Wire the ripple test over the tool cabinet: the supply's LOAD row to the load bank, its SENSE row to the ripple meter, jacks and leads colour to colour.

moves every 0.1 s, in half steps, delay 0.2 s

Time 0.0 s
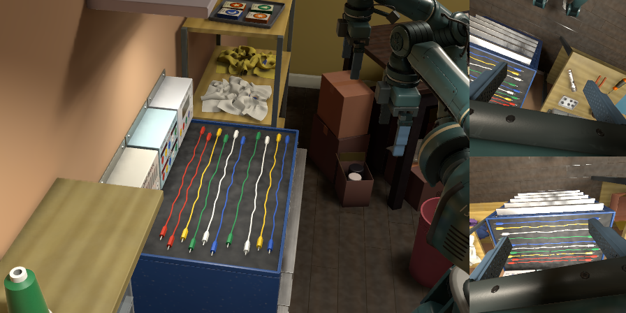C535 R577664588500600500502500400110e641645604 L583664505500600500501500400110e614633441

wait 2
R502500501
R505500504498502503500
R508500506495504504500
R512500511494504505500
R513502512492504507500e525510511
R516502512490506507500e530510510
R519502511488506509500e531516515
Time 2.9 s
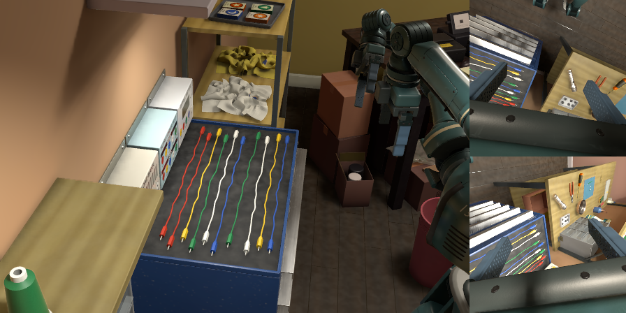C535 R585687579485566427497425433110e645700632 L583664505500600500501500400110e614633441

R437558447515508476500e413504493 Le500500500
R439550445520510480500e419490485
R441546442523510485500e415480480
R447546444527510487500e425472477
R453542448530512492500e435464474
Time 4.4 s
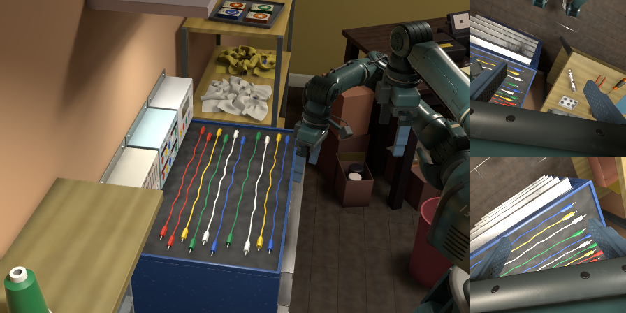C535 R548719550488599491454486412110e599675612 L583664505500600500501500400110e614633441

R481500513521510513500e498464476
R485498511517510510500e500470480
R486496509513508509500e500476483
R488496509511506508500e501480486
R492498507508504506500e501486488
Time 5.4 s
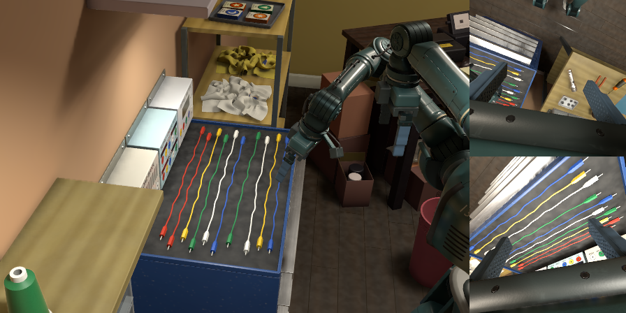C535 R541719553474595517444500417110e599664604 L583664505500600500501500400110e614633441

B502496499
R500500503 B503491497
B505487496
B506484495
B508480494
B509477493
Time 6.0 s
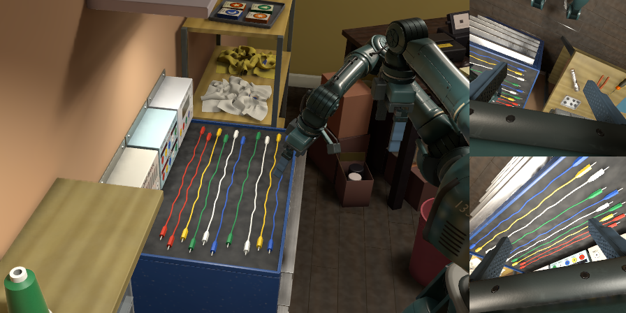C535 R540719560474595518443500418110e598664610 L581664511500600500500500400110e612633447

B510474492
B511471491
B512468490
B512466489
B513464489
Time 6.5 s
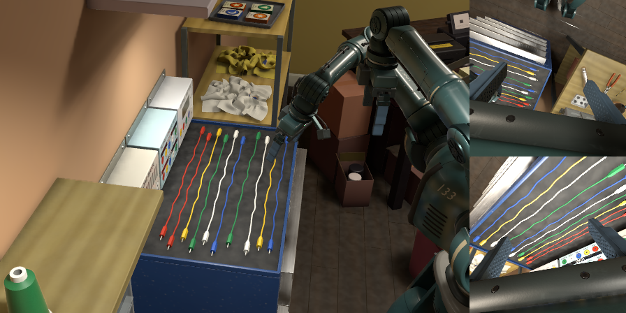C535 R536719578475595518440500420110e596664627 L576664528500600500497500400110e604633463

B514463489
B514462489
B514462488
B514462488
B514462488
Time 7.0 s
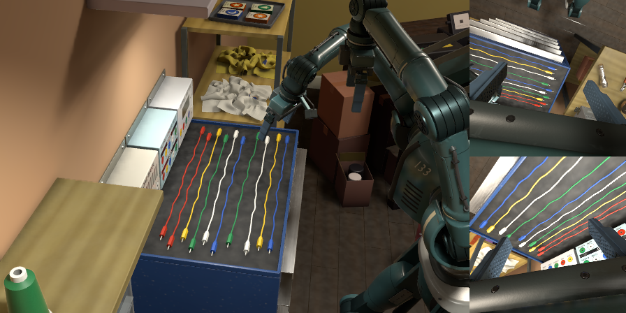C535 R532719604476595519437500422110e594664649 L570664552500600500493500400110e595633486

B514463489
B513464489
B513465489
B512468490
B511470491
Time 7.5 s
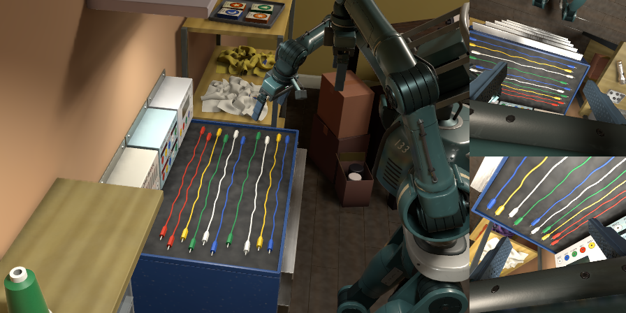C535 R529719629477595520434500425110e593664672 L565664576500600500488500401110e587633508

R500500497 B510473492
B509476493
B508479493
B507482494
B505486496
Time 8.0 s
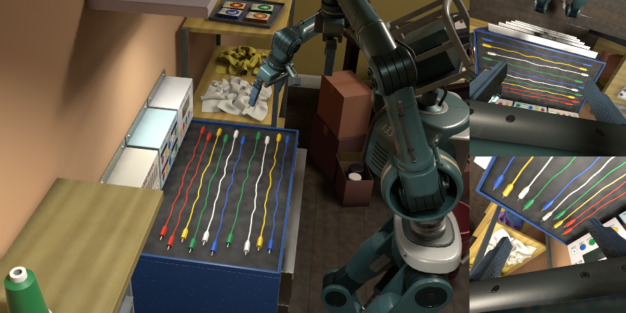C535 R528719647477595521431500427110e593664688 L562664593500600500485500401110e582633525

B504490497
B502494498
hold
hold
R498500499500500500460 L500502497500500500460
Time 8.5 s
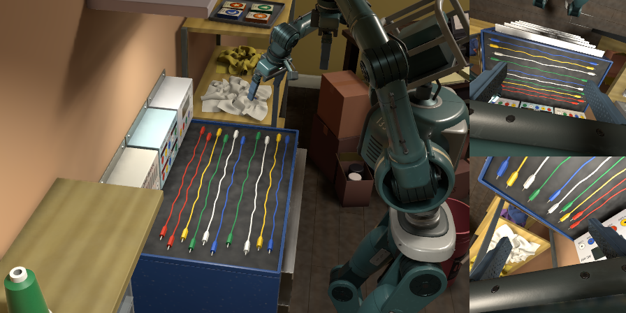C535 R528719653478595521431500428110e593664694 L561664599500600500484500401110e581633530

R485510507500504503460 L486512492500496503460
R468522516504510505460 L471524486501490506460
R449536525507518508460 L450540473502484507460
R432546532509522512460 L434556464503480510460
R421554536509524514460e453516476 L426562458502478514460
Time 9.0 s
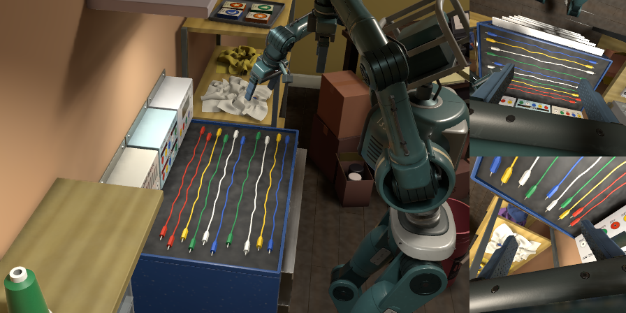C535 R522723656476594525425499434082e589665692 L555669595496600501491500400082e579634525

R420556538511526515460e448516469 L426564458502476514460e473516455
R419556540512528514460e443522463 L425564457502474514460e466520458
R418556537512526514500e439540465 L423566456499474514500e461526462
R421556536512526511500e439554468 L422566458499476514500
R428556534510524510500 L424564459499476514500
